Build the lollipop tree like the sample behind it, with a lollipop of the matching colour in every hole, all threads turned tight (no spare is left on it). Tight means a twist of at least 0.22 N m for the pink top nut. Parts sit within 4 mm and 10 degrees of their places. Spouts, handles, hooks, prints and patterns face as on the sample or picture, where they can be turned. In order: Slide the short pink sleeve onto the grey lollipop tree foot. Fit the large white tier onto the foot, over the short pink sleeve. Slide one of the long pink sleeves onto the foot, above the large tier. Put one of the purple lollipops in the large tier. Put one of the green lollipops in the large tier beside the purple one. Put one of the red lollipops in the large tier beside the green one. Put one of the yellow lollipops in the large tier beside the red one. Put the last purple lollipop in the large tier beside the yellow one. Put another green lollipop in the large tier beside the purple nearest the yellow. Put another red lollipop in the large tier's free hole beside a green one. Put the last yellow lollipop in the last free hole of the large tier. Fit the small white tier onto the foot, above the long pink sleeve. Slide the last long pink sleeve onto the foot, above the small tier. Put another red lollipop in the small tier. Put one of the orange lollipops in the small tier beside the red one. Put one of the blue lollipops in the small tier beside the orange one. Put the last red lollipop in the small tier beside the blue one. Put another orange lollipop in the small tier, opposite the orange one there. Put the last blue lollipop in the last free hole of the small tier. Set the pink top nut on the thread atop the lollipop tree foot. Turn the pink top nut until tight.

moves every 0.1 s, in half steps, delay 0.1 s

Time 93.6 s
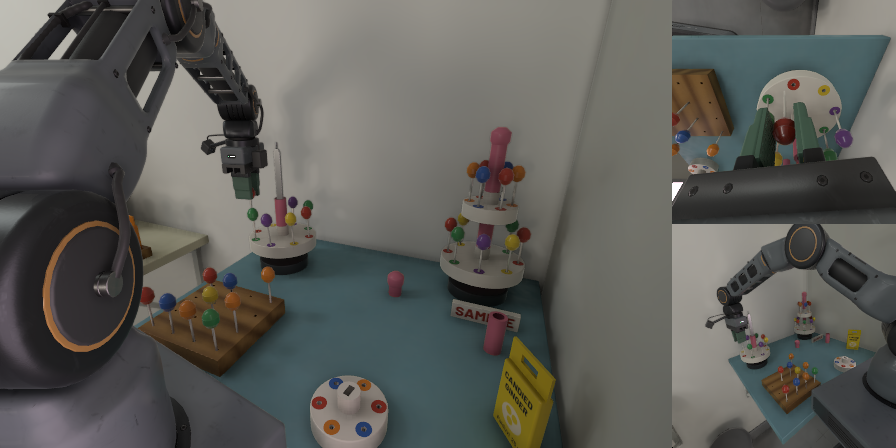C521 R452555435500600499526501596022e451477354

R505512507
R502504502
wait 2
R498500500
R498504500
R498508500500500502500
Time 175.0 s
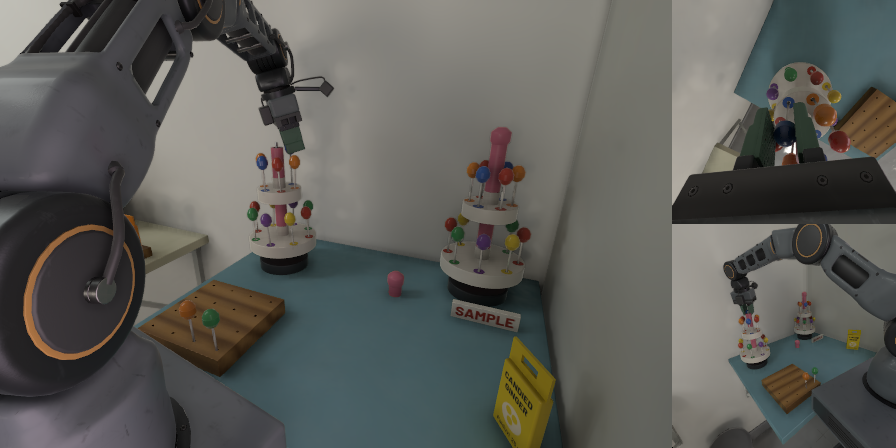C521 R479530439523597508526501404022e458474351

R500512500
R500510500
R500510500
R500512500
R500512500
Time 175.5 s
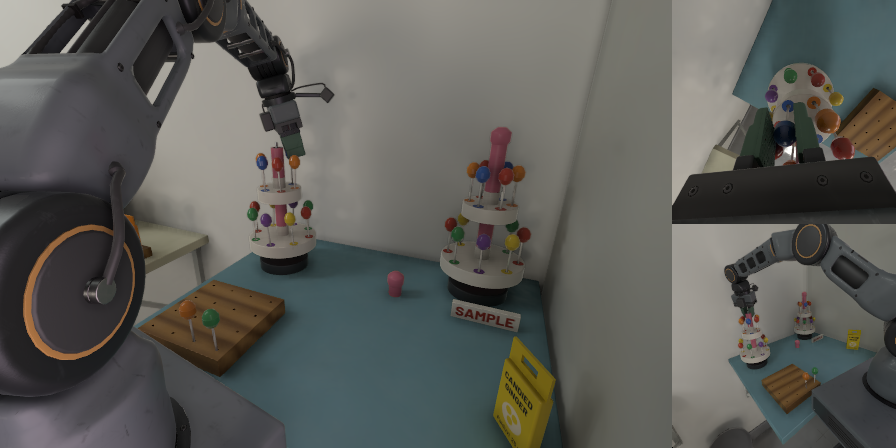C521 R479534439523597508526501403022e458475352

R500510498502500500500
R500508498504500501500
R502504498506500503500
R502502498506500503510
R500500498504500503507
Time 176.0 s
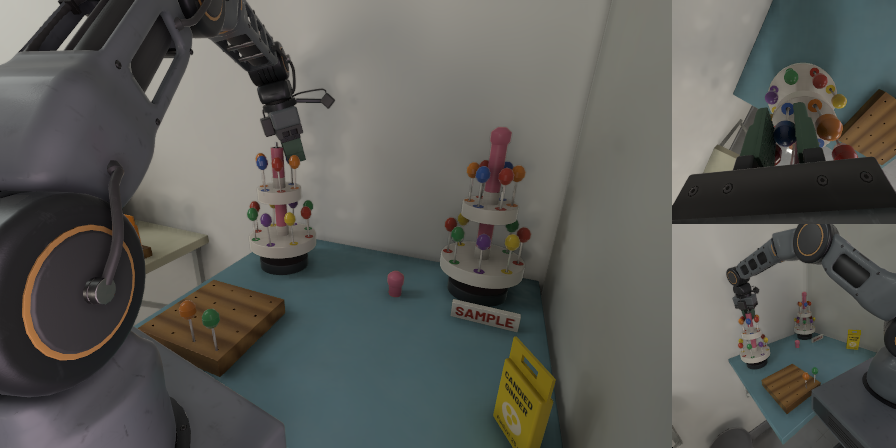C521 R479536439522597510526505404022e458474351

hold
hold
hold
hold
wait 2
R500482500
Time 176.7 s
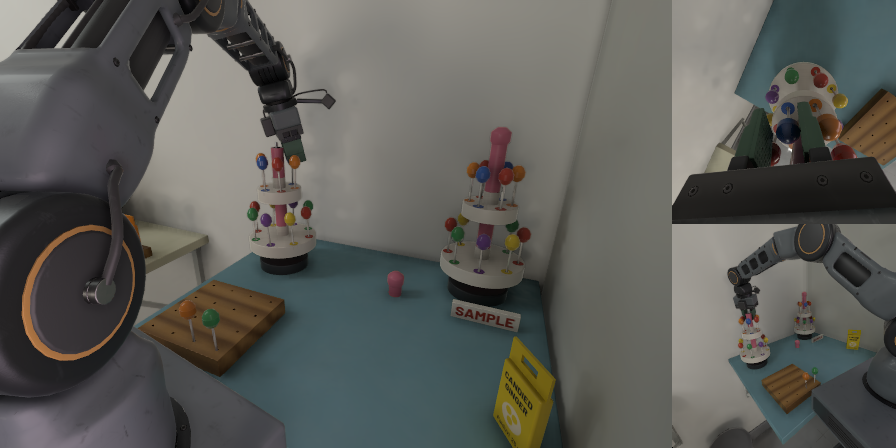C521 R479536439521597512526506404029e458473350

R502466500
R506456499500504502500
R515460494497506504500
R531484492497512506500
R548516487497518510519
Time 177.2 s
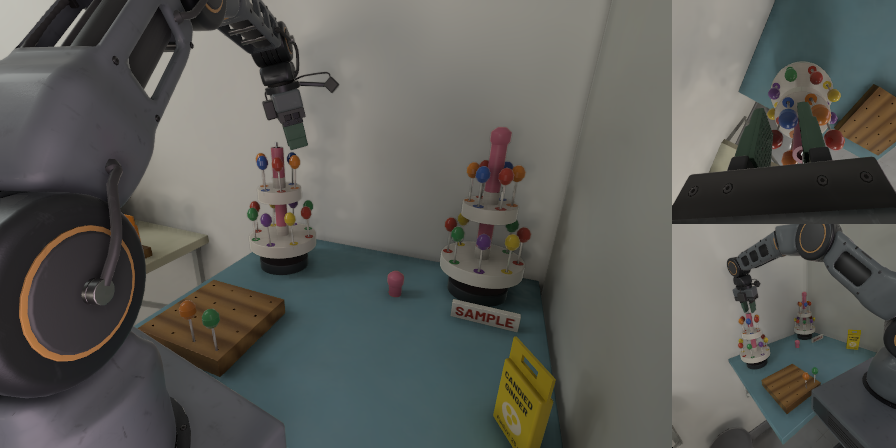C521 R481527438520597510523505403029e459472349

R562550478496524512500
R571570470496528514500
R573580456496528512500
R571582441497526510500
R566578431497524506500
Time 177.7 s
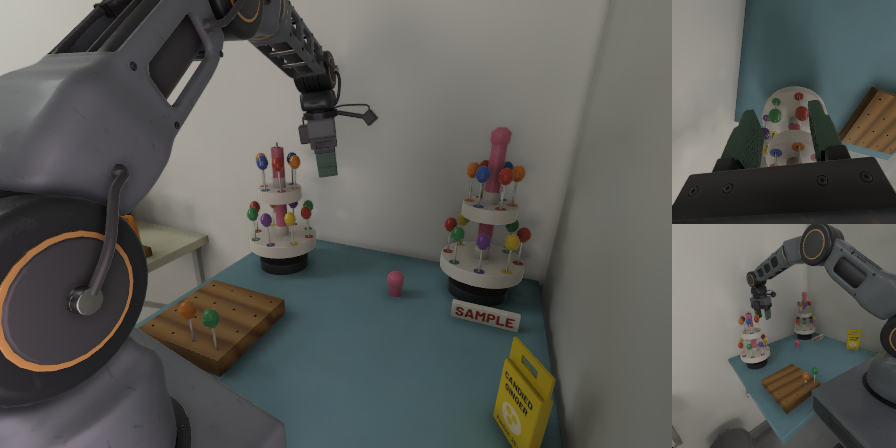C521 R499543430511599503499503400048e468475350

R563576426499522504500
R565574424499522506500
R567572425499522506500
R571572429499524508500
R572572435499526508500
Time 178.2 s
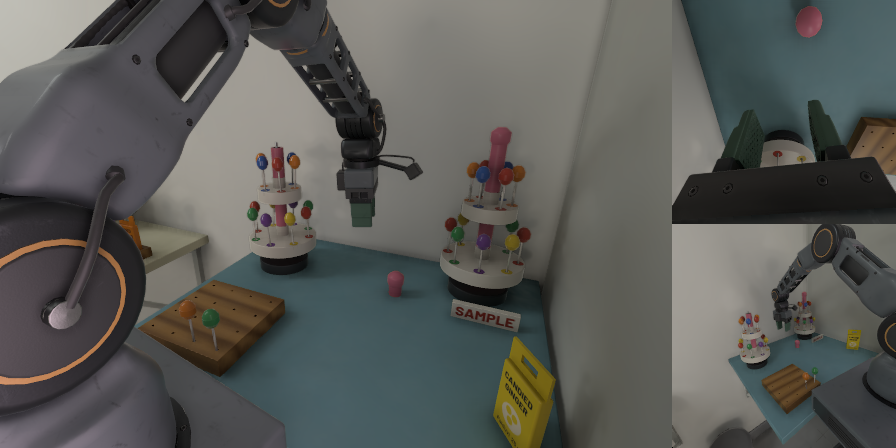C521 R517564410505600500477501403048e478473344

R566570445499524508500
R553568455501520506500
R530556474500512502500
R512540490500504500500
R502520498
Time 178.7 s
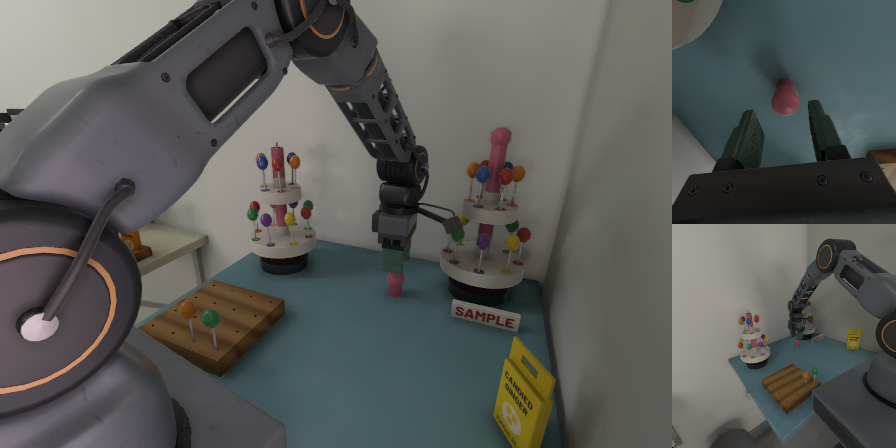C521 R530581398500600500461499408048e489480343

hold
R500500500
hold
R500502500
R500516500
R498532500
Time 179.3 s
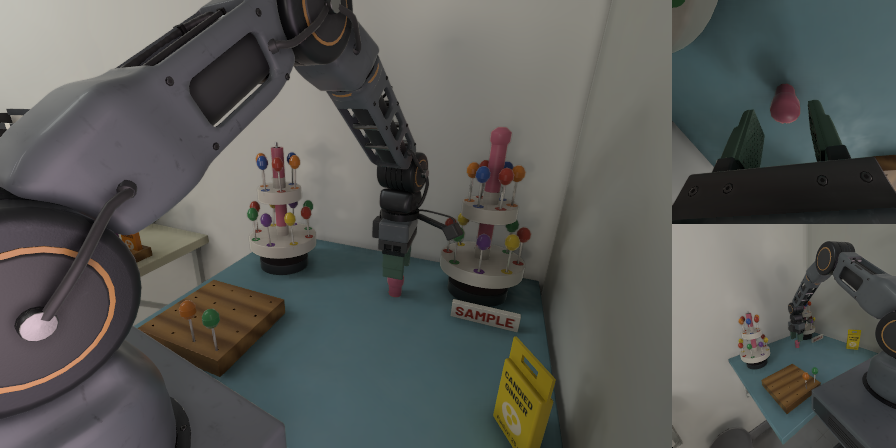C521 R530583398500600500461500408048e490481344

R498538500
R500532500
R500518500
hold
R500500500
